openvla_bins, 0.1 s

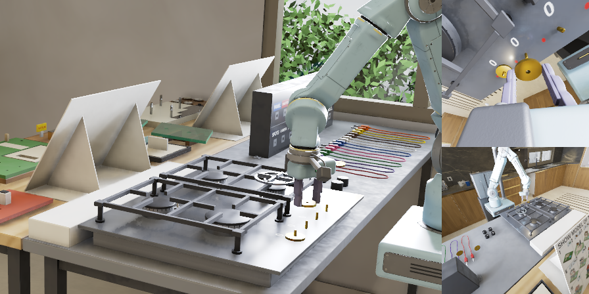R 169 114 1575, -5 97 24, 83 -9 55, 40. Base. Camera 585, 5 -97 -23

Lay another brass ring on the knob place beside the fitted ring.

129 136 130 128 128 128 5 128 128 128
